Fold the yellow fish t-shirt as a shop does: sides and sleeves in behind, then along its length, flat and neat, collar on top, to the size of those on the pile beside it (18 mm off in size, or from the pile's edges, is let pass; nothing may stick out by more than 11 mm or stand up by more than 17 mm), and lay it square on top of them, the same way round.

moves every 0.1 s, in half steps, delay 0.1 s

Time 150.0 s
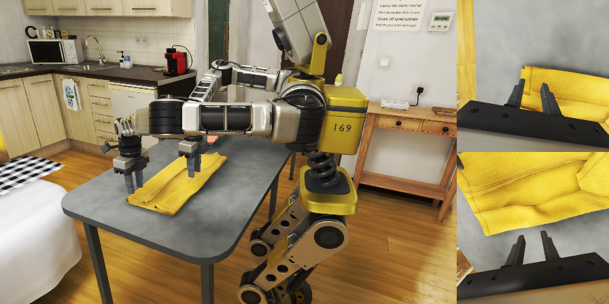C524 R473614459500600500539500592032e494540524 L426622451500600500540500592033e470544398

R466516446
R467516445
R469518448
R472518454
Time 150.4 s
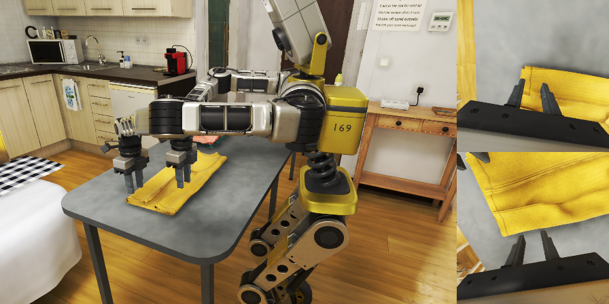C524 R465617447501600499539500592032e494545510 L426622451500600500540500592033e470544398

R476516461
R480514465
R484512472
R487510480
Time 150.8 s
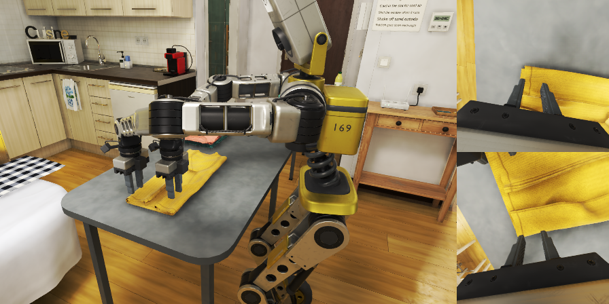C524 R460621439501600499539500592032e495549499 L426622451500600500540500592033e470544398

R492504488
hold
R500500500
hold
L500502500
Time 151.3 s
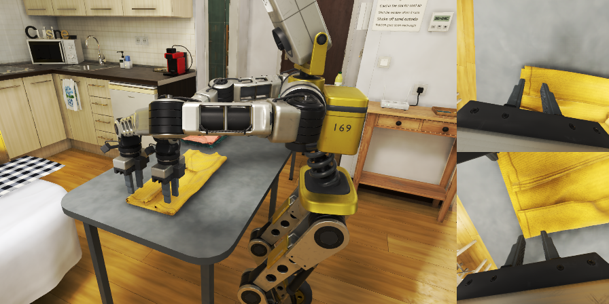C524 R459622437500600499539501592032e495550497 L426622451500600500540500592033e470544398

R500510500e499508498 L500510500e501504502
R500526500e499524498 L500526500e501520502
R500538500e500538500 L500538500e502536499
R500538500 L500538500e499540498
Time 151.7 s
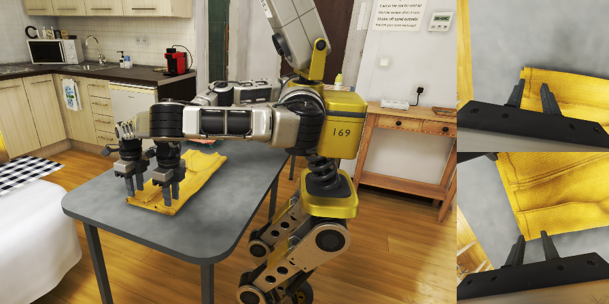C524 R459627437500600499539501592032e495555497 L426628451500600500540500592033e470548398

R500528500e500526496 L500528500e502528499
R500514500e499518498 L500514500e502516499
L500506500500500500497e500508500
hold
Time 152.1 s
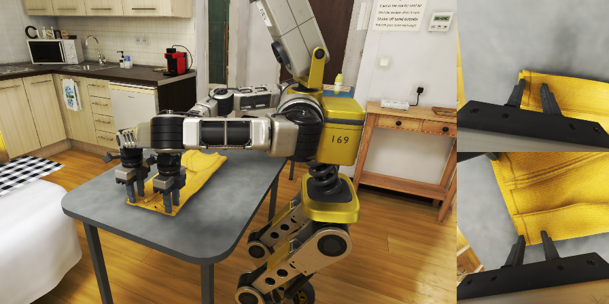C524 R459631437500600499539501592032e495559497 L426631451500600500540500592033e470552398

hold
hold
hold
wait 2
L500502500500500500503
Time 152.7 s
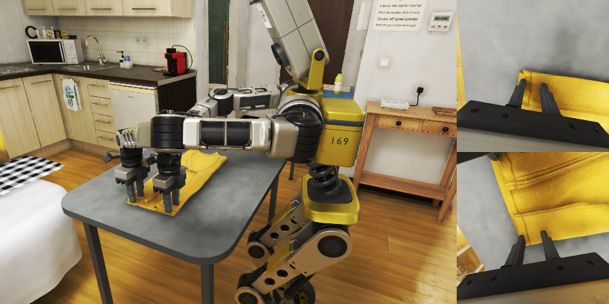C524 R459631437500600499539501592032e495559497 L426631451500600500540500592030e470552398

R500504500 L501504502
R500506500 L502504504
R500508500 L502504504500500500497
R500508500 L501506502
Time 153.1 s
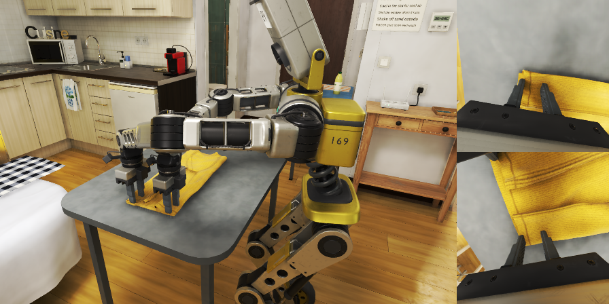C524 R459631437500600499539501592032e495559497 L427631451500600500540500592033e469552398

R500508500
R500510500 L500506500
R500508500 L500508500
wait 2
L500508500500500500503
hold
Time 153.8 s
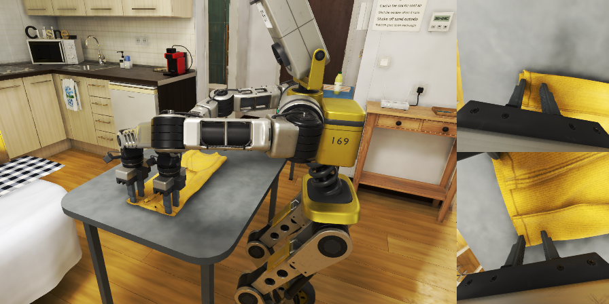C524 R459632437500600499539501592032e495559497 L427632451499600500540500592030e469552398

R500508500502500499492 L500508500501500497496
hold
hold
hold
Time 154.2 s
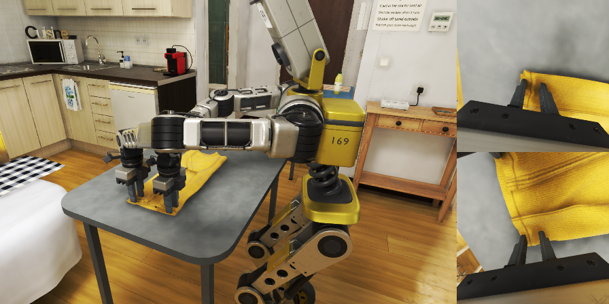C524 R459632437500600500539500592025e495559497 L427632451500600500540500592026e469553399

R500508500500500500495 L501508497500500500493
hold
R501508502500500500493 L501510497500500500494
hold
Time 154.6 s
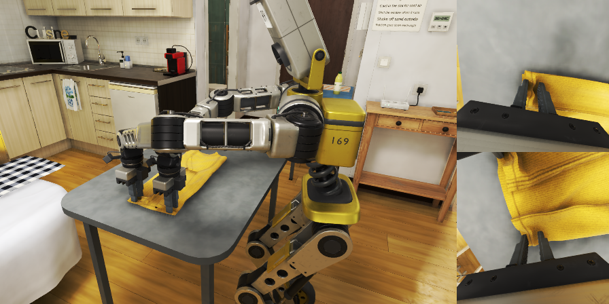C524 R459632437500600500539501592015e495559497 L427632451500600500540500592014e469553398

R500506500501500497495 L500508500499500498495
hold
R500508500500500500495 L501510497500500500495
R500508500500500500495 L501510497500500500495
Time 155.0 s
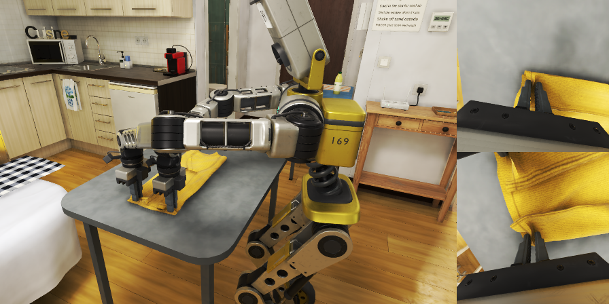C524 R459632437500600500540500592004e495559497 L427632452500600500540500592003e469553398

hold
L501508497
hold
hold
hold
hold
hold
R500508500
L501510497
hold
hold
hold
hold
L501508497
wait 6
L499510498
hold
hold
L500508496
hold
hold
hold
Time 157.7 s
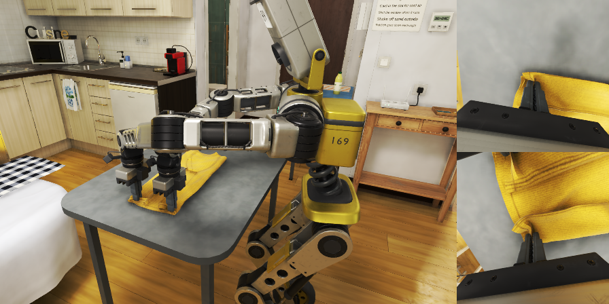C524 R459632437500600500540500592004e495560497 L427632451500600501540500592003e469553398

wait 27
R501502502 L499502498
R502496504498500501500 L500496500497498499500
R503488505 L501488502
R503480505498500501500 L502482504498500501500
R505476504498498501500 L501476506496500502500
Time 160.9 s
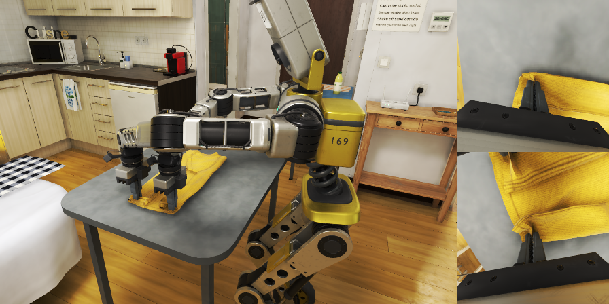C524 R459630438500600499540501592004e495557499 L427630452500600499539501592003e470551399

R506476508 L502474508
R505472511498500501500 L504472512497500499500
R507470510496500502500 L504472512496500500500
R506468512 L503468514
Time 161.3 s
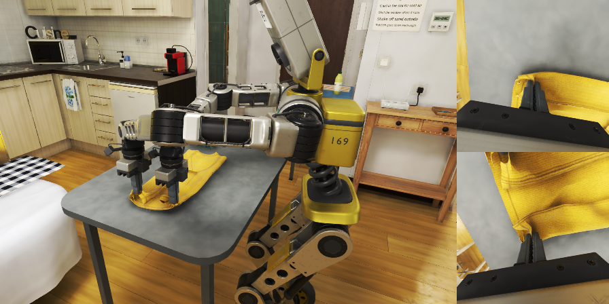C524 R461624439499600497539503592004e494553504 L427624454499600497539503592003e470548401

R508468516498500501500 L505466518496500502500
R509464518496500502500 L506466520496500502500
R509464522496500500500 L507464523496500502500
R511462526496500500500 L506462526496500502500
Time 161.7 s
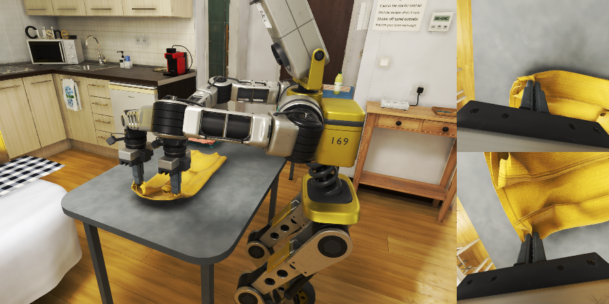C524 R462617443497600495539506592004e494548512 L428617457498600494539506592003e470544404

R512464528496500502500 L508462529496500502500
R511464530496500502500 L509464531496500502500
R514466531496500502500 L511466530496500502500
R515466533497500504500 L511468535497500504500
